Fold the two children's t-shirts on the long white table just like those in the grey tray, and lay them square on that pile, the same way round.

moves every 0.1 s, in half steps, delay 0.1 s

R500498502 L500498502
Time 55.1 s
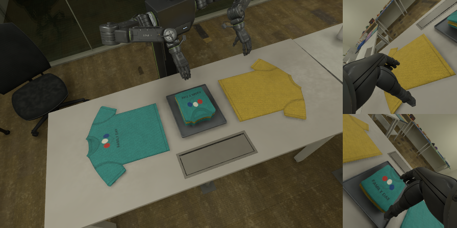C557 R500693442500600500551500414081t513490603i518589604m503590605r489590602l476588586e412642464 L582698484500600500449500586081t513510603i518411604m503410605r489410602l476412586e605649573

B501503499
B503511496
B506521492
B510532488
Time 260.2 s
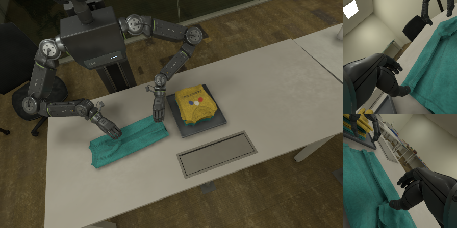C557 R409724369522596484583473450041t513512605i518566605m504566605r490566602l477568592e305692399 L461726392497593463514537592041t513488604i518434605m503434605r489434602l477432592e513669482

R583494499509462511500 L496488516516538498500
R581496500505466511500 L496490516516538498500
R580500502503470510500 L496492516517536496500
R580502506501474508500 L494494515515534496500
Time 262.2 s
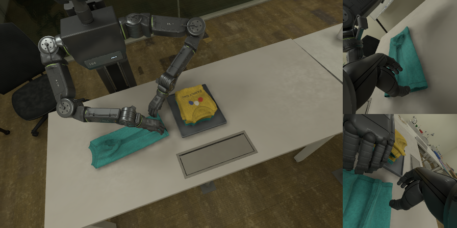C557 R460727373504600500600496506041t513512605i518566605m504566605r490566602l477568592e362682384 L457727403496600496573505568041t513488604i518434605m503434605r489434602l477432592e517651472

R512502504 L495500505
hold
hold
R498498502
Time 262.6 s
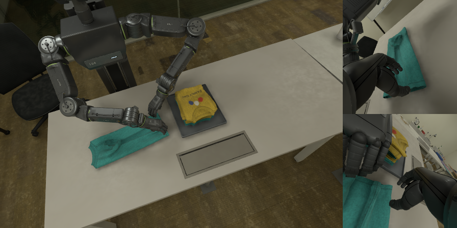C557 R462728374503600500600497509041t513512605i518566605m504566605r490566602l477568592e365682385 L457728404497600497575504566041t513488604i518434605m503434605r489434602l477432592e517651472

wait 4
R496498501
hold
hold
hold
R500502502 L498504502500502498500
R503508504 L496510501
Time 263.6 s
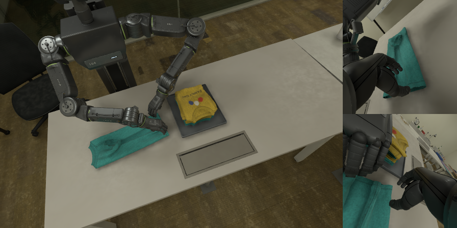C557 R462728374503600500600497509041t513512605i518566605m504566605r490566602l477568592e365682385 L457728404497600498575504566041t513488604i518434605m503434605r489434602l477432592e517651472

R509518507500498502500 L496520503
R515528512500496502500 L496528503502504498500
R520536515500494502500 L498536504502504496500
R524542517499494504500e538496517 L498542504502506496500
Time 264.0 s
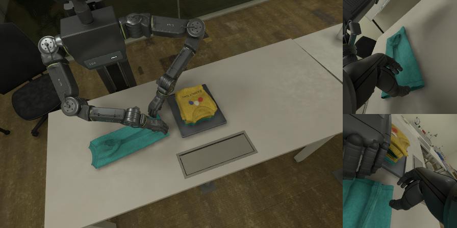C557 R463730375503600500599497510041t513512605i518566605m504566605r490566602l477568592e367682387 L457730404498600498576503565041t513488604i518434605m503434605r489434602l477432592e516652471

R524542517e541488513 L496542503502504496500
R520538515499496504500e539484509 L495540505502504496500
R515530510e531486508 L495530505
R509520507e526490505 L498522504500504498500
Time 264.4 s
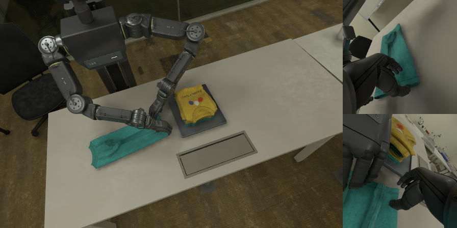C557 R467737377501600500599499513041t513512605i518566605m504566605r490566602l477568592e373681389 L457737405499600500578501563041t513488604i518434605m503434605r489434602l477432592e516655467

R503510504500498500500
hold
hold
hold
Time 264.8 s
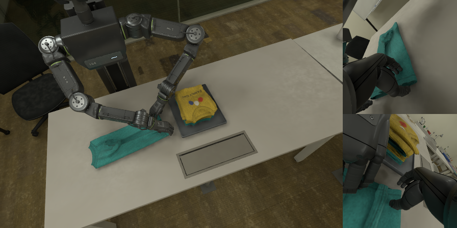C557 R469740378500600500599500514041t513512605i518566605m504566605r490566602l477568592e376680390 L457740405500600500579500561041t513488604i518434605m503434605r489434602l477432592e515656466

hold
R498502502 L498502502
R498510502 L498510502
R498516502 L498516502
R498520502 L498518502
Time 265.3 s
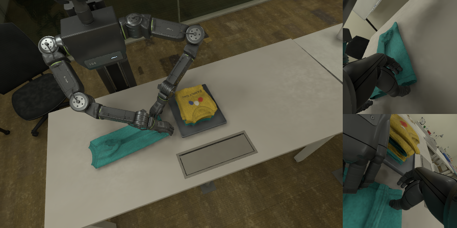C557 R469741378500600501599500514041t513512605i518566605m504566605r490566602l477568592e376680390 L457741405500600500579500561041t513488604i518434605m503434605r489434602l477432592e515656466

R498518502 L496518501
R498516502 L496516501
R498514502 L498512502
R498510502 L498510500
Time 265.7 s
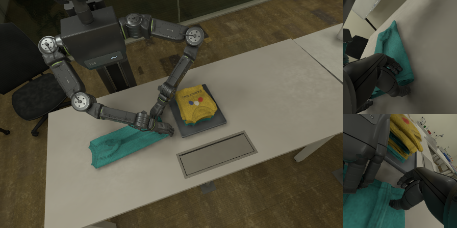C557 R469744378500600500599500514041t513513605i518566605m504566605r490566602l477568592e377682391 L457744405500600500579500561041t513488604i517435605m503434605r489434602l477432592e515658465

L498506502
R498506500 Li500499500
R498504500
Rt500501500
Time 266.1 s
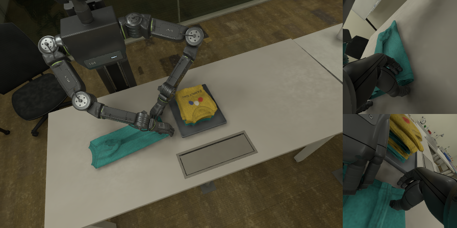C557 R469744378500600500599500514041t512512604i518566605m504566605r490566602l477568592e378682392 L456744405500600499579501562041t513488604i517435605m503435605r489434602l477432592e514658465

L500502502
hold
R496502501 L500504502i501498501m501499501
hold
Rt500502500
L498504502m500499501
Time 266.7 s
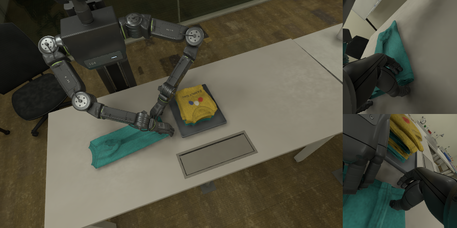C557 R469744378500600500599500514041t512512604i518566605m504566605r490566602l477568592e378682392 L457744405500600499579501562041t513488604i518435606m504434605r489434602l477432592e515658465

Li500498500
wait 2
R496504499500500500500t500505500i500495500m500496500r500495500l500494500 L496504499500500500500t500495500i500505500m500505500r500505500l500505500
R494504499500500502500 L494504499498500502500
R490502499i500495500m500496500r500495500l500494500 L492504497498500504500t500495500i500505500m500505500r500505500l500505500
R490502501499500504500t500505500i500495500m500496500r500494500l500495500 L492504497495500505500t500496500i500505500m500505500r500505500l500505500
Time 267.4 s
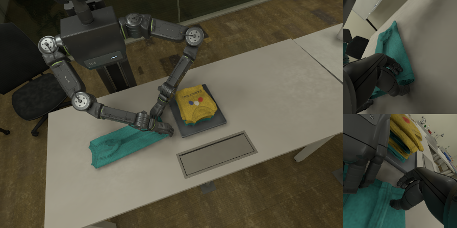C557 R469744378499600500599501514036t513514604i518562605m504563605r490562602l477563592e377682392 L456744405499600499579502562035t513485604i518437605m504437605r489437602l477436592e515658465

R488502500i500495500m500496500r500494500l500495500 L492502497t500496500i500505500m500505500r500505500l500505500
R488504500t500504500i500495500m500496500r500494500l500495500 L492502497i500505500m500505500r500505500l500505500
R488502500t500504500i500495500m500496500r500494500l500495500 L490504497t500497500i500505500m500505500r500505500l500505500
R488502500t500504500i500495500m500496500r500494500l500495500 L491504495t500497500i500505500m500505500r500505500l500505500
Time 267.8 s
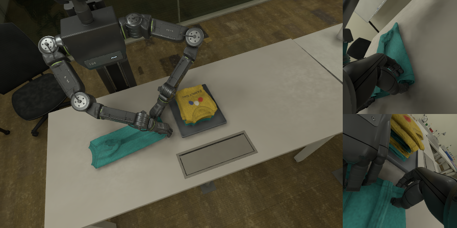C557 R467744378497600500599503514026t513519604i518557605m504559605r490556603l477557592e377681391 L455744404496600496579505562025t513481604i518443605m504443605r489443602l476442592e514659465

R488504498t500504500i500495500m500496500r500494500l500495500 L491504495t500496500i500505500m500504500r500505500l501505500
R488504498t500504500i500495500m500496500r500494500l500495500 L491502495i500505500m500504500r500506500l501505500
R488504500t500503500i500494500m500496500r500494500l500495500 L491504495t500496500i500505500m500504500r500506500l500505500
R486504500t500503500i500494499m500496500r500494499l500495500 L491504495t500496500i500505500m500504500r500506500l500505500
